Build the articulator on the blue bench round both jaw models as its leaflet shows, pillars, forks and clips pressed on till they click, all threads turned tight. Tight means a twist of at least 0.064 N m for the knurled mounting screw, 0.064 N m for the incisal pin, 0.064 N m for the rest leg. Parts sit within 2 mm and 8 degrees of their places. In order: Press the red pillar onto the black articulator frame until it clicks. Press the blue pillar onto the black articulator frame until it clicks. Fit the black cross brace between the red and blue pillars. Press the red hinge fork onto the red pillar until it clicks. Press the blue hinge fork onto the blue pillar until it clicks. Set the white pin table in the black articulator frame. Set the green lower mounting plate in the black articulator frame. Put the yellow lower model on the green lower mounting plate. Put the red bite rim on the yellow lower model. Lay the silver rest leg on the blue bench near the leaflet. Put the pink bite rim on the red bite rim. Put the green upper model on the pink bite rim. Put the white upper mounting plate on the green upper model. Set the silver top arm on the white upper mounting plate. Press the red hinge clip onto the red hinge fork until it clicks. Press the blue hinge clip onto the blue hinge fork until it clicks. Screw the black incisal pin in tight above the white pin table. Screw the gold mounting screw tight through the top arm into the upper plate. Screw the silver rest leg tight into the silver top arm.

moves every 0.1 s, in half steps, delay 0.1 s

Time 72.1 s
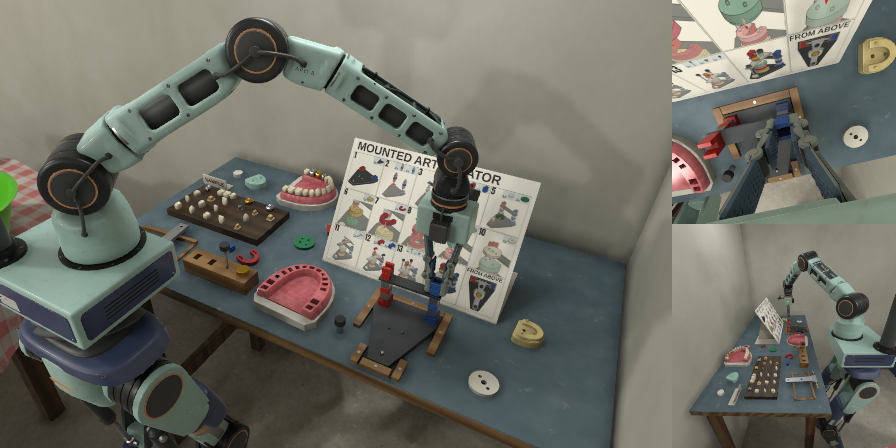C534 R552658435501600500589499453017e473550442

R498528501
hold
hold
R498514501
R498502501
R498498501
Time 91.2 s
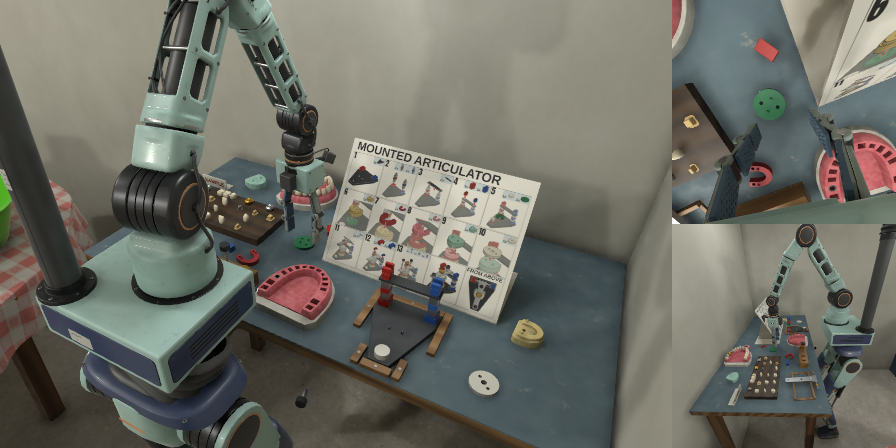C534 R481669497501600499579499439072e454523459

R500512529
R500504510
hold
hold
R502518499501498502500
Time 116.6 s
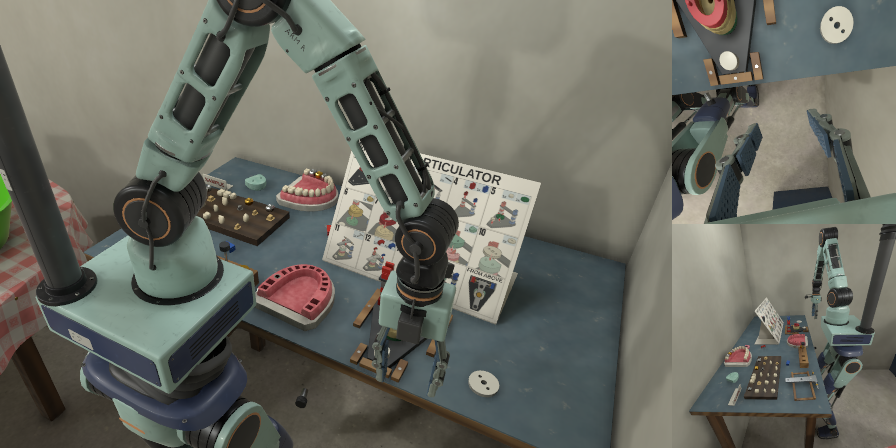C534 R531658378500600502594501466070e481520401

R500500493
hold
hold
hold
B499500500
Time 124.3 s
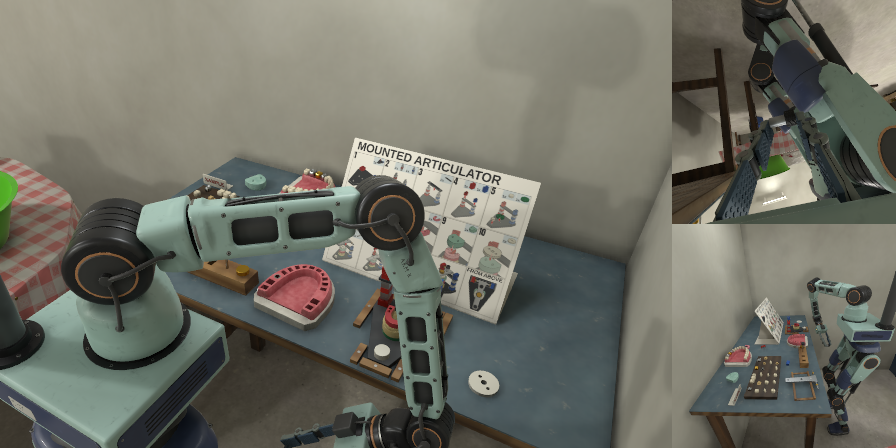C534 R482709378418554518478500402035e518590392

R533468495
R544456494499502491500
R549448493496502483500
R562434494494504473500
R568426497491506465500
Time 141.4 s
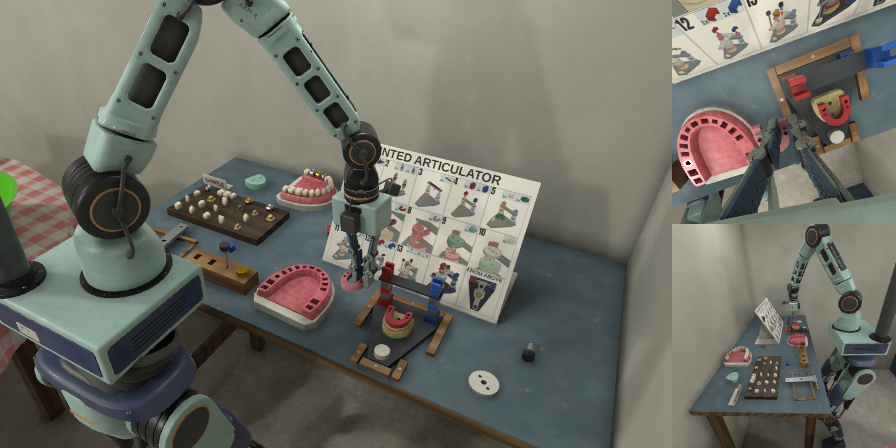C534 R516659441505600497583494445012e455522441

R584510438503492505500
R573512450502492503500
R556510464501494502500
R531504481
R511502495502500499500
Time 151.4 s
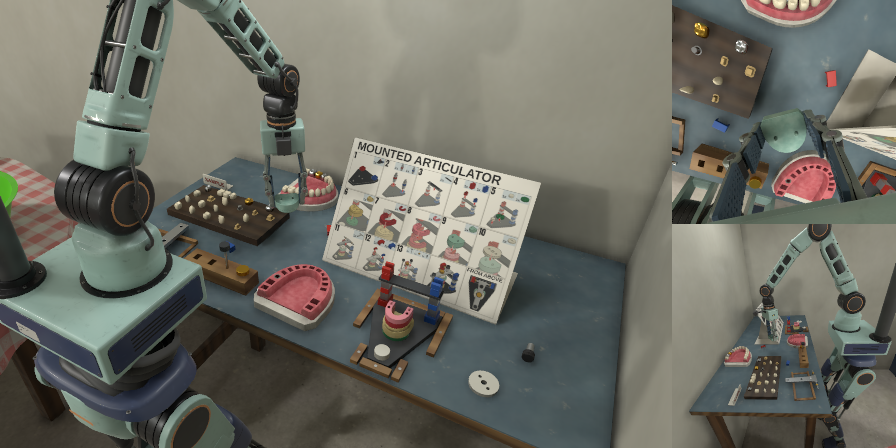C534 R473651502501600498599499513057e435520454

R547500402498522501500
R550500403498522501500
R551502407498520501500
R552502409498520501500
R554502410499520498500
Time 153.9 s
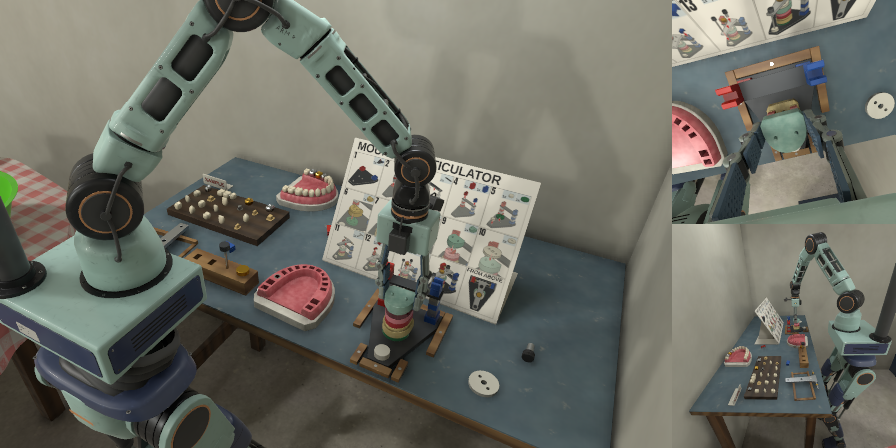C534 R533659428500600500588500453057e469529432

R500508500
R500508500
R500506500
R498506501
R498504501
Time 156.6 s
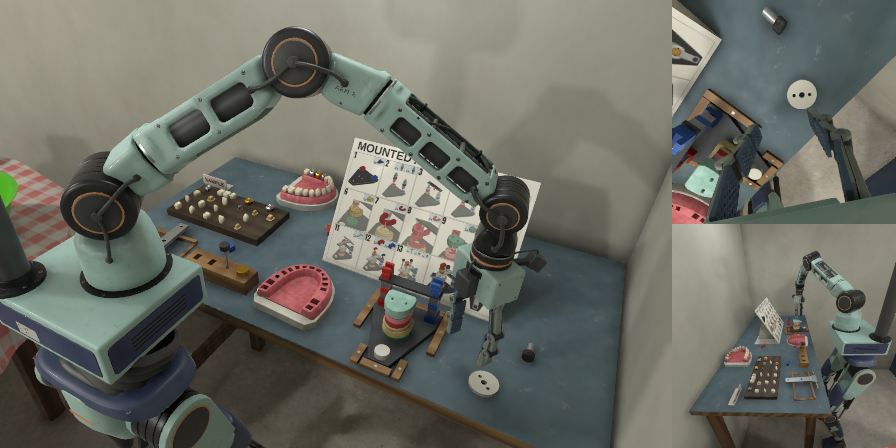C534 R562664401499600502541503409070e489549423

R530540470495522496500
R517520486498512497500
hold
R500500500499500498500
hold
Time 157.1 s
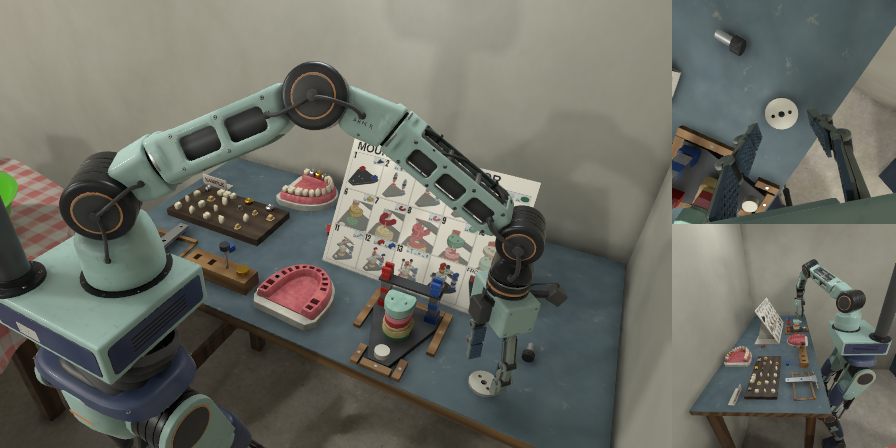C534 R568671395500600500527500404070e495560420

R500502500
R505516504
R509532506
R508540504500502500500
R504536502
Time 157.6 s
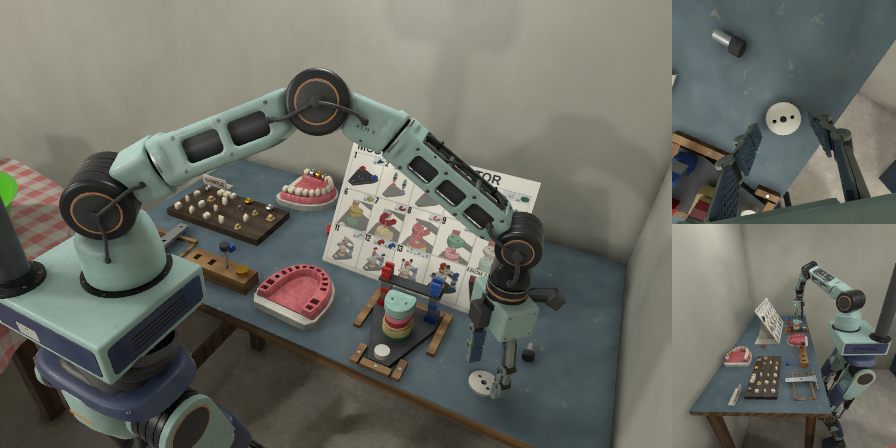C534 R569676396500600500527500404070e496562420

R501522502
hold
hold
R500500500499500498479
R500500500
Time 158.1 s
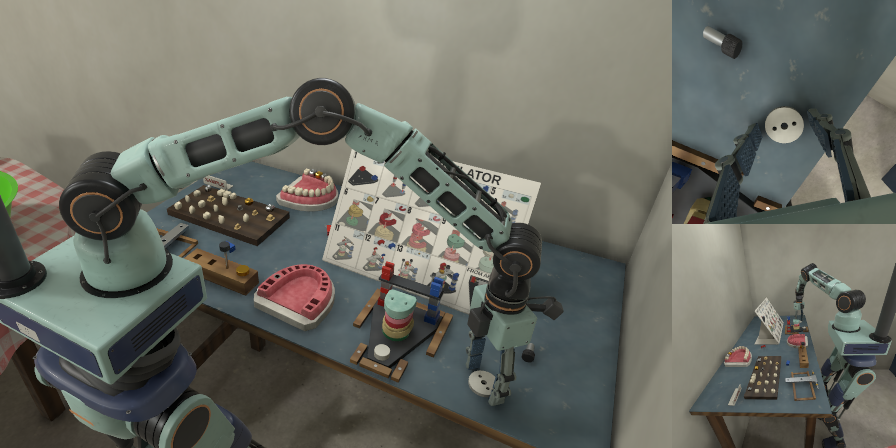C534 R570680396500600500527500404071e497566420

hold
hold
hold
hold
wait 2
R498478501e498492508
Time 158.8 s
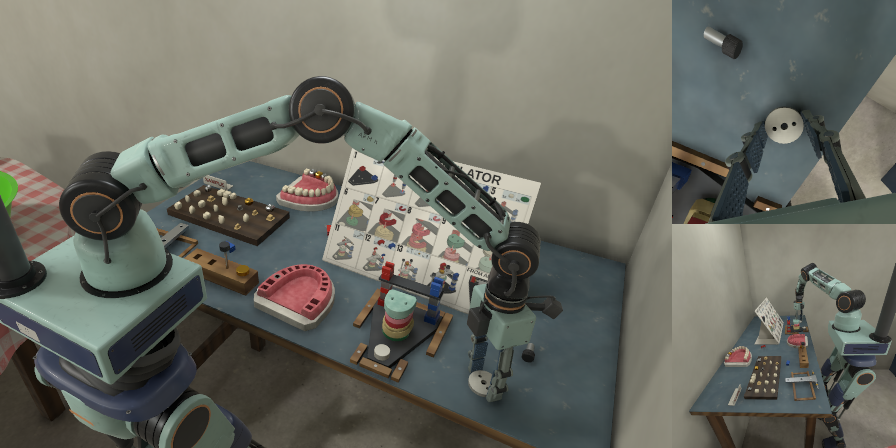C534 R570680396501600499527499404053e497565420

R495456503501496502500
R481440515501486502500
R465436526503476501500
R453432537503468501500
R446434544502464503500
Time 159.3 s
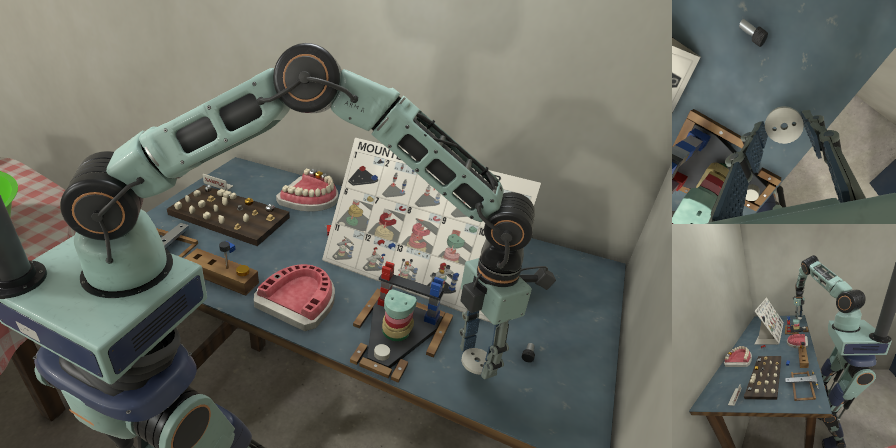C534 R564666400501600501539500408053e492555423

R442438547502462503500
R439444549502460503500
R432454553501458504500
R427468557499456503500
R430488557498458501500
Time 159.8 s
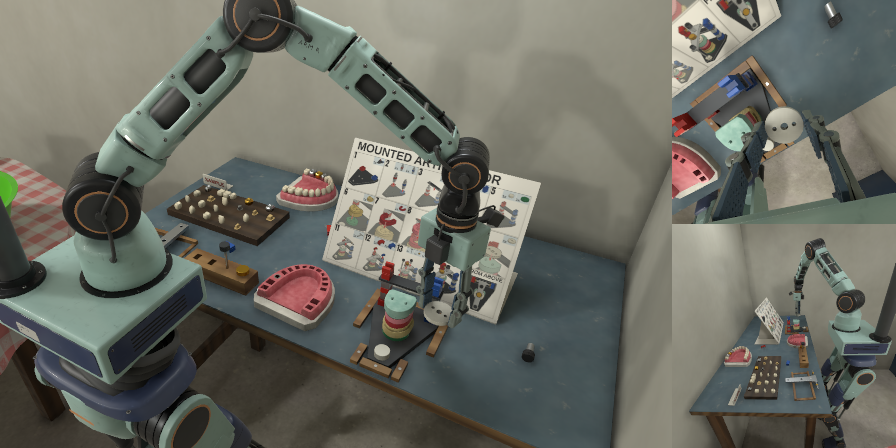C534 R547651414500600502571502429053e477535427

R433504555497460499500
R446512544499468498500
R464512532499478498500
R481508515499490498500
hold
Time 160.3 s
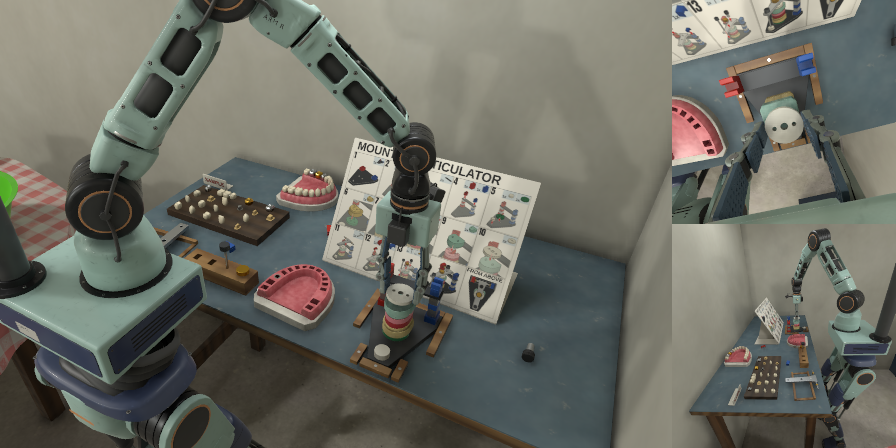C534 R532652426501600500588499453053e465526430

R500500500501500502500
R502500499
hold
hold
R501506502499500498500
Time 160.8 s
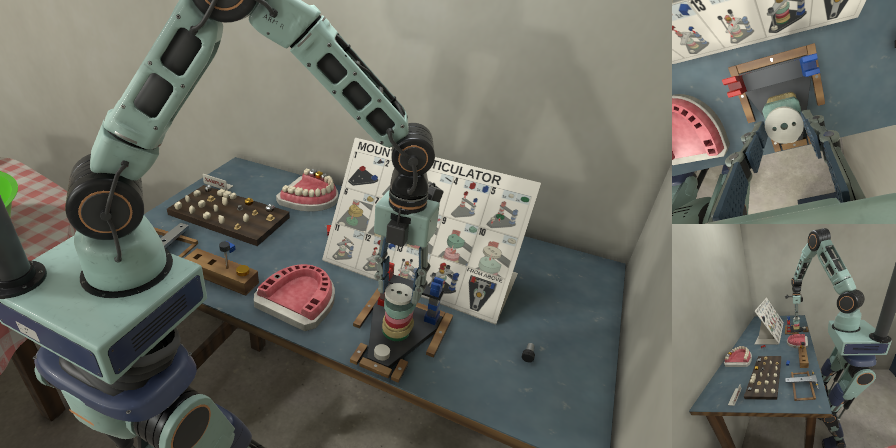C534 R532653426501600500589499454053e465525430

R501512502
R501512502
R500508500
R502508499
R500508500
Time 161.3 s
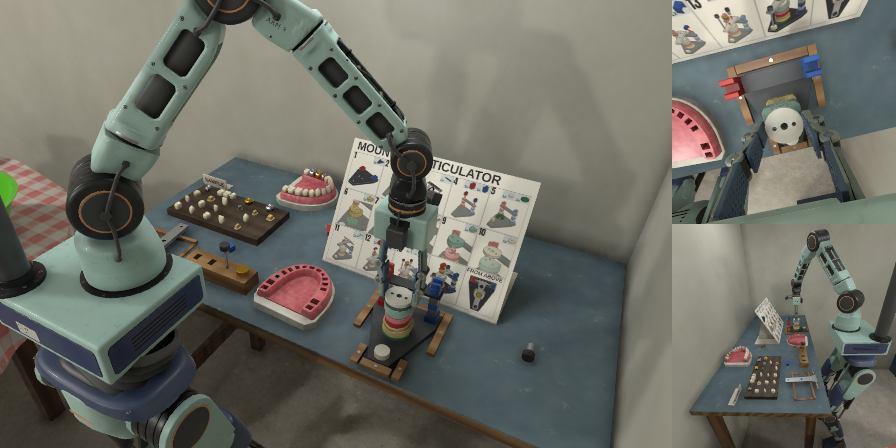C534 R532655426501600500589499454053e466526431

R500508500
R500506500
R500504500
hold
hold
R500500500500500500513
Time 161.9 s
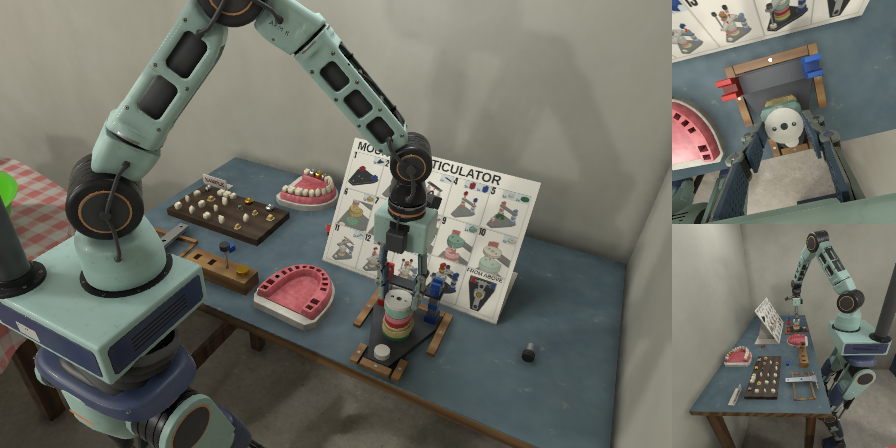C534 R532657426502600500589499454053e467527431

hold
R500502500
hold
hold
hold
R498480501
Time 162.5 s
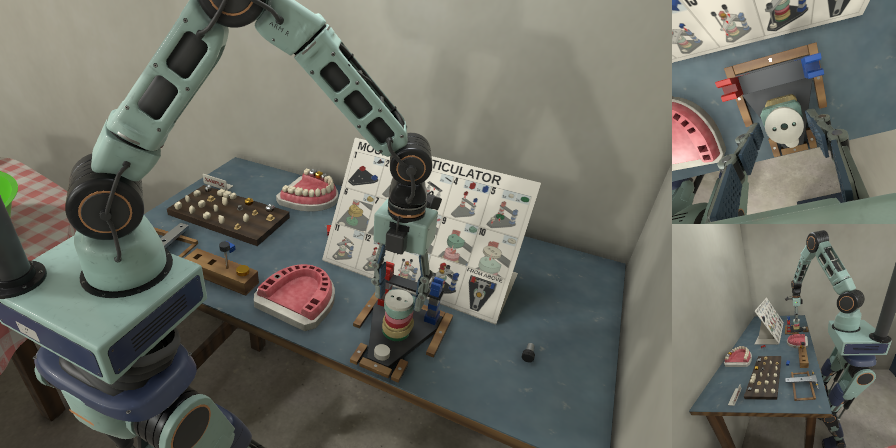C534 R532657426502600500589499454066e467527431

R491462504500496500500
R467466515501480502500
R444480528501466502500
R426486541501454502500
R412486548502444503500
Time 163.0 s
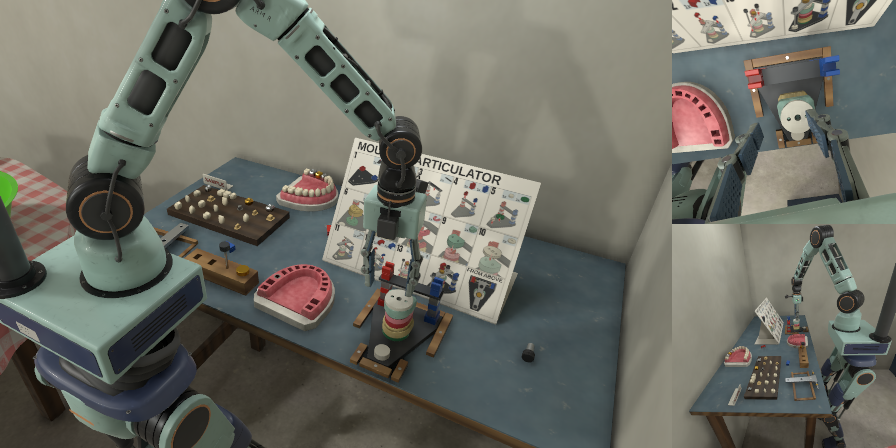C534 R527651429501600501593499463066e459522430

R406488550502442503500
R404490551501440504481
R405492553499440506500
R408492553502442506500
R407492552502442506500
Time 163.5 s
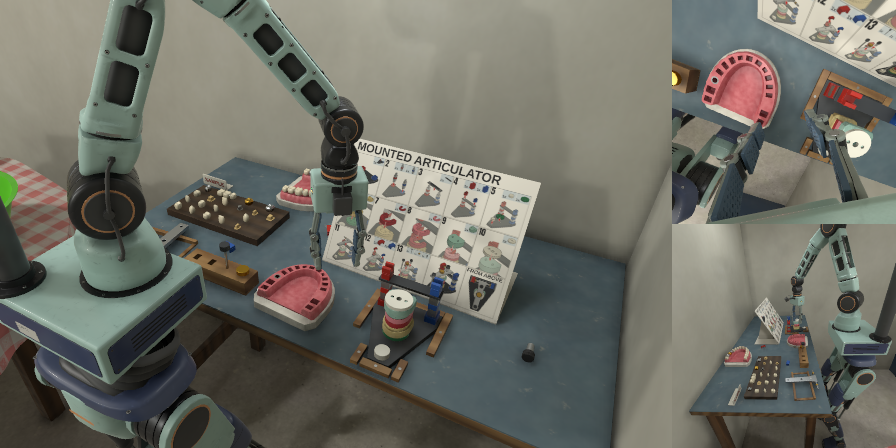C534 R500647443498600501598501521057e443513427

R407494552499442506500
R408496553498442504500
R406496554498438504500
R405496553499440506500
R405498553499440506500
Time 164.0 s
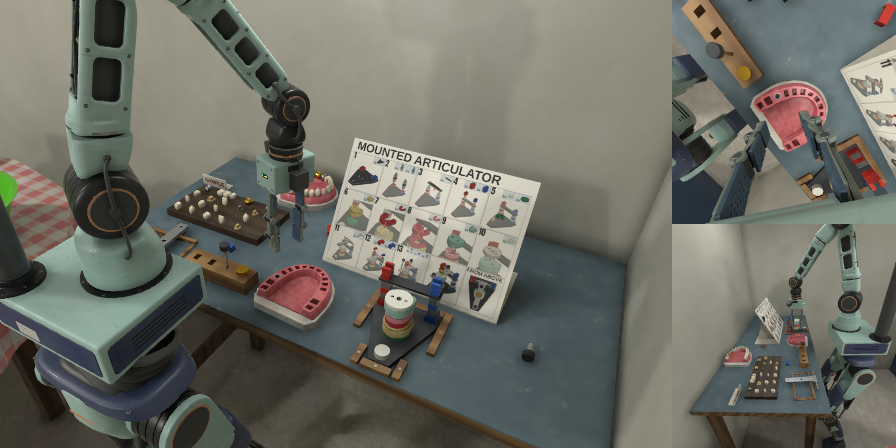C534 R474646458495600498570505571047e430510426

R408500553499440503500
R407502552499440503500
R405506553499436503500
R404510551499436503500
R406516550501436502500
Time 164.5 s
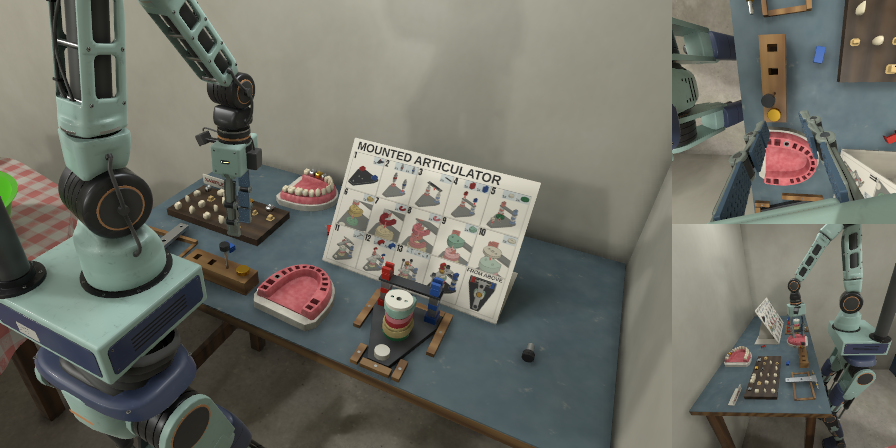C534 R447646472497600493518508598047e423509427

R405522548504434502500
R405530545504434502500
R408536543504436502500
R410544542505434504500
R411548539505432504500
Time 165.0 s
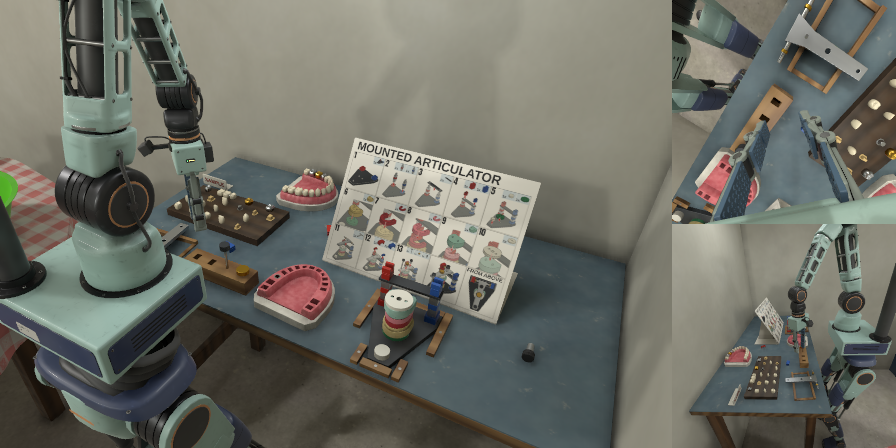C534 R421653484501600493457507590047e422511438

R412550538506434505500
R416550536506438505500e482530573
R430542529505446504500e477528559
R445532523505458504500
R470518513504478502500
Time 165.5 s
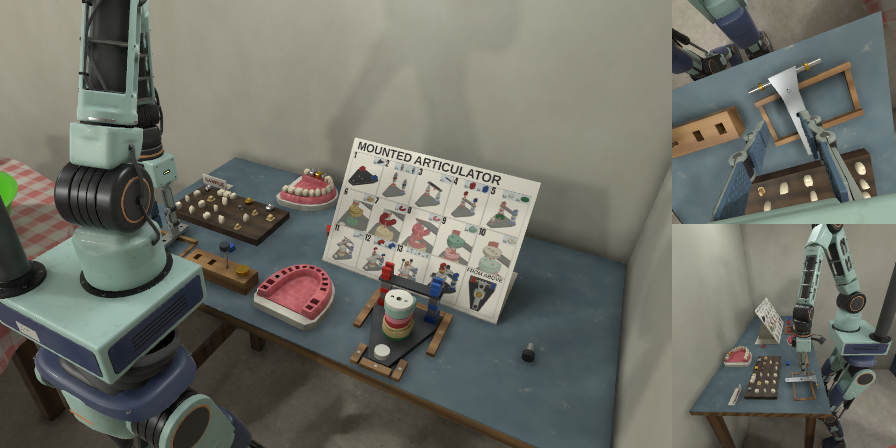C534 R398666493501600498413502549047e419519458

hold
R500500500501500502500
hold
hold
R498516494
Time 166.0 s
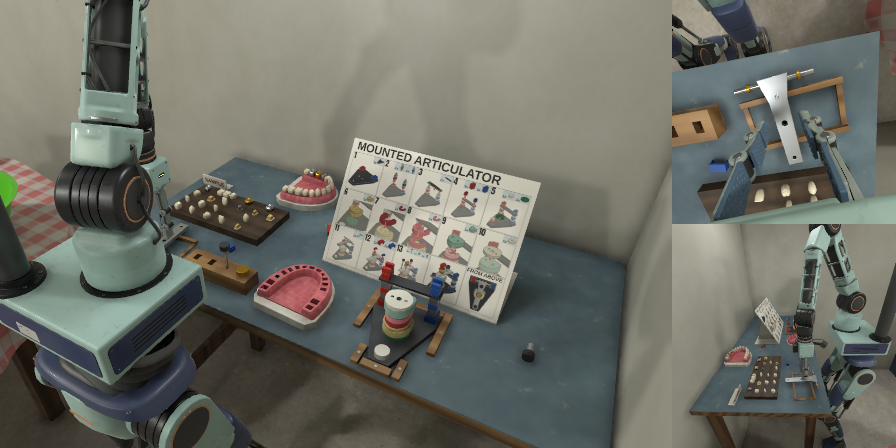C534 R394668495500600500408500540047e418521461

R497532488
R496538491
R498534497
R500520500
R500506500
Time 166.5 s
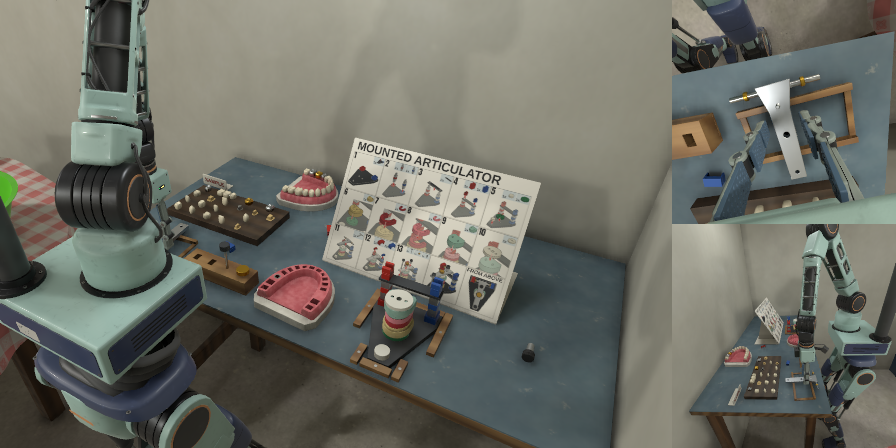C534 R394675493500600499408500540047e415524467

hold
R500500500502500499474
hold
hold
hold
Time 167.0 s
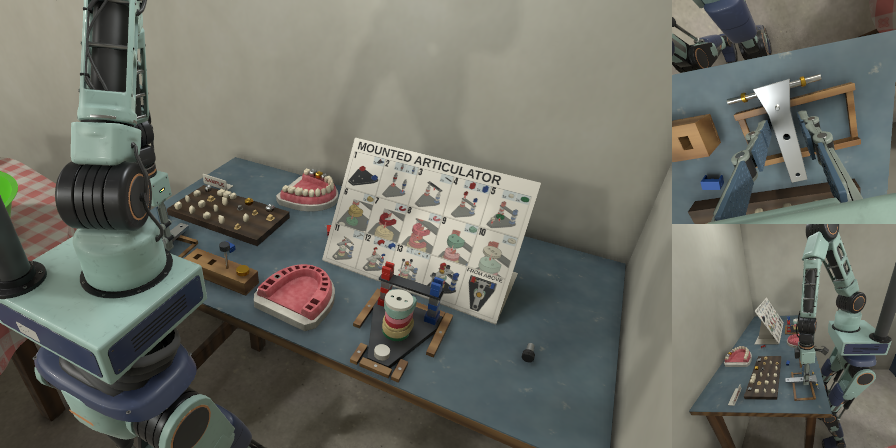C534 R394677493500600500408500540037e414525467

hold
hold
hold
R500500500500500500490
hold
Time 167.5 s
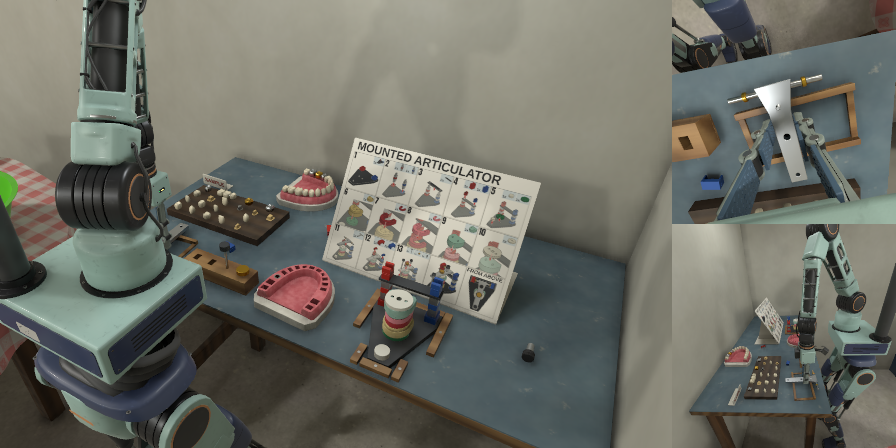C534 R394677493500600500408500540029e414525467

hold
hold
hold
R502476499498502501500
R508450497498506501500
R531438489497520499500
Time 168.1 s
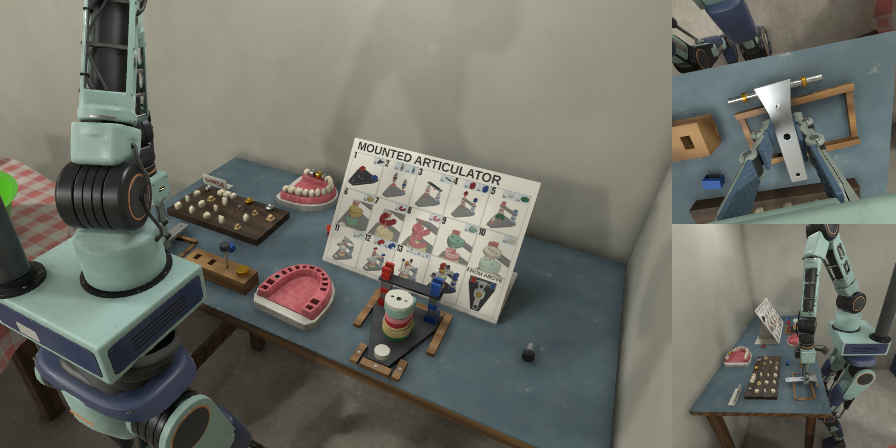C534 R394675493500600500409500541029e415524466

R554436480497536499500
R574438474496550501500
R585446469496558501500
R591454467494562499500
R592460464494562499500
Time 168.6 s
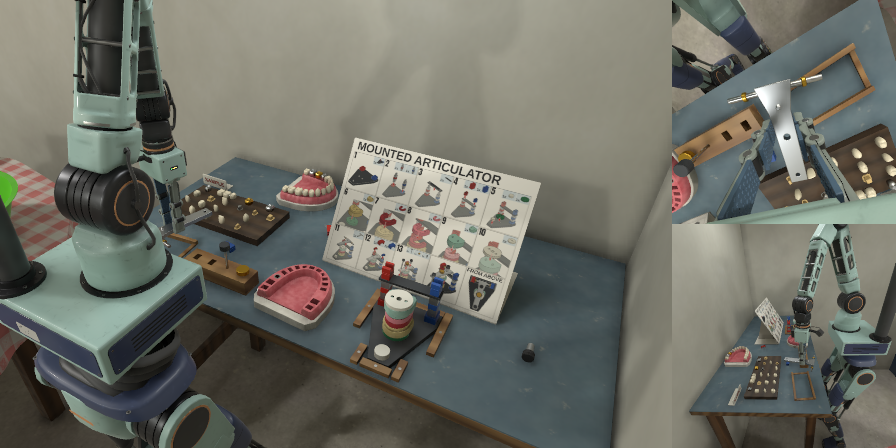C534 R407659488499600498426501567029e423513444

R593462463496562501500
R595466462496562501500
R596470459496562501500
R596474459497564499500
R596480456499564498500
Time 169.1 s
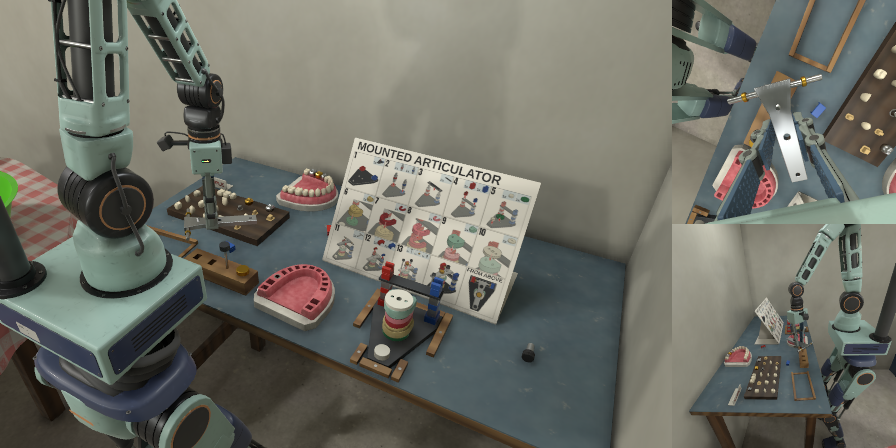C534 R435648477494600495482504598029e422509429

R598484455499562498500
R598488455499562498500
R599490454499562498500
R598494452501562497500
R597498451501562497500
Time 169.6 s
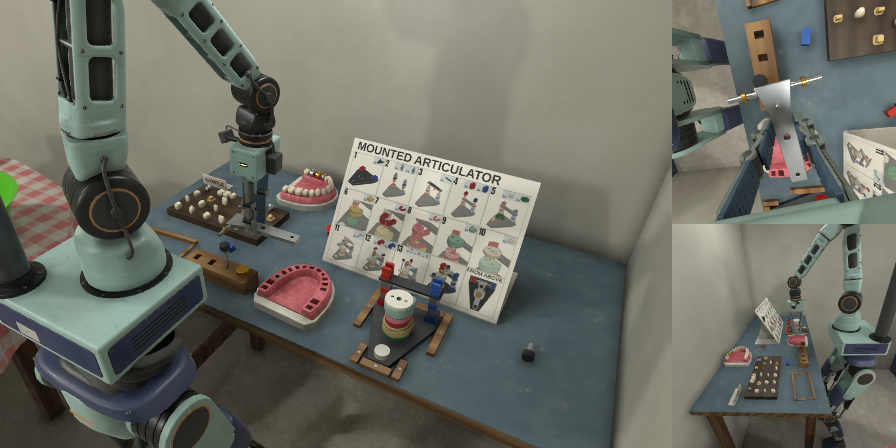C534 R462643465492600500542504591029e425509424

R595500452499562496500
R597502453499560496500
R598504452499560496500
R597506451499562496500
R595506452497562495500
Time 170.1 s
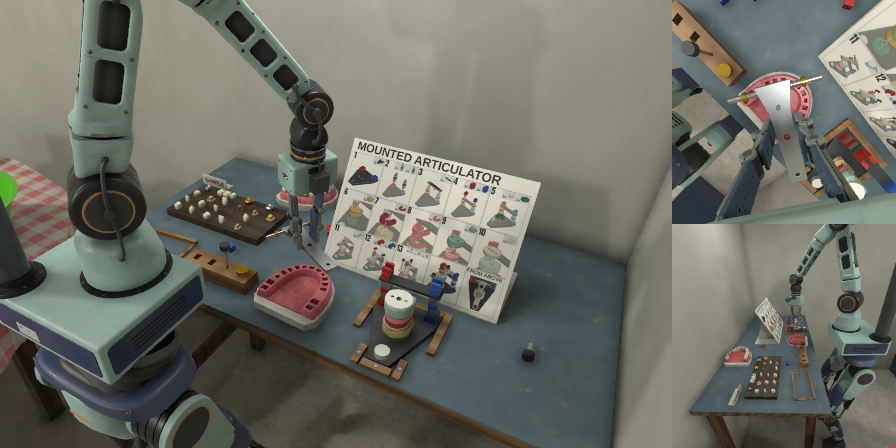C534 R489644452495600505586502551029e436511424

R597508451497562495500
R595510452498560497500
R593510451498560497500
R594510450496562498500
R592512454496560498500
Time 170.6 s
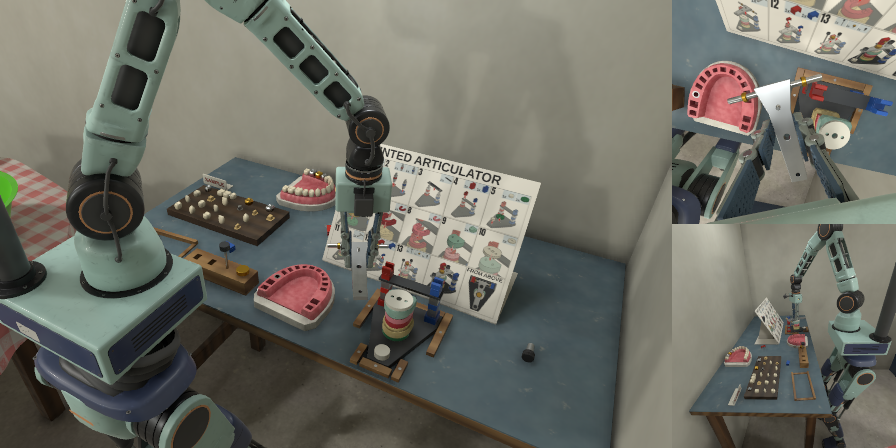C534 R516646439499600504600501494029e451517427

R576512463496550498500
R556510472496538498500
R529506482497520499500
hold
R500498500
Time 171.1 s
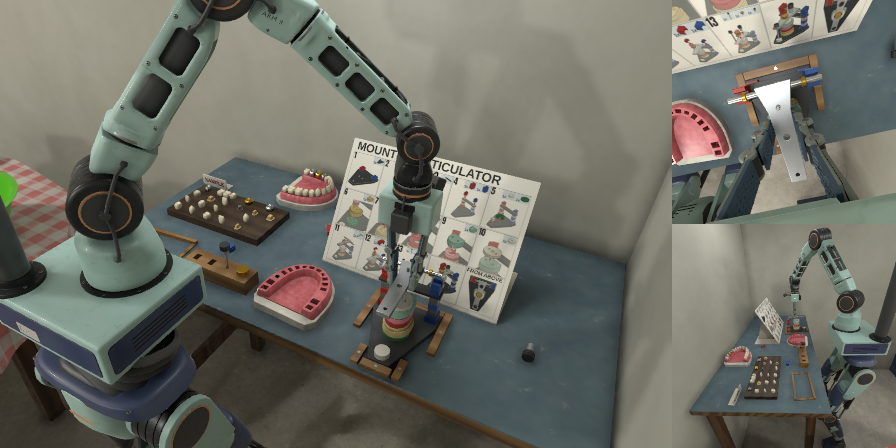C534 R534649430501600501589500455029e464525430

hold
hold
hold
R500502500500502500500
R501506502
R502510503501502502500
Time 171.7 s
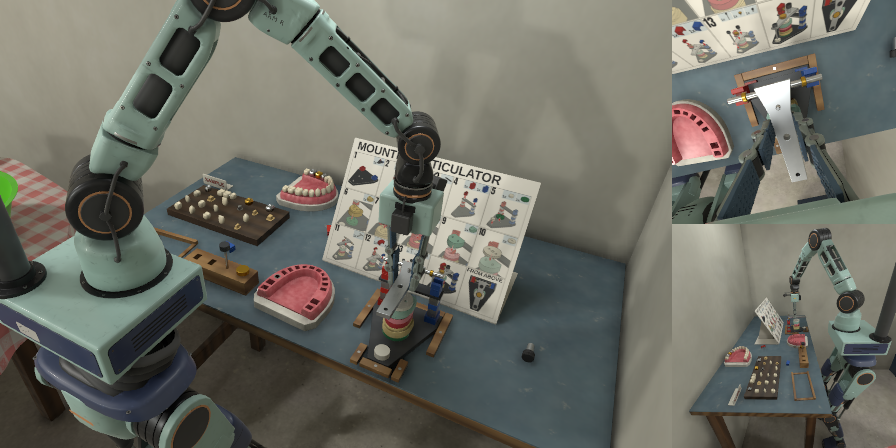C534 R534649429501600501589500454029e464525430

R501510502
R500508500
R500508500
R500508500
R500510500
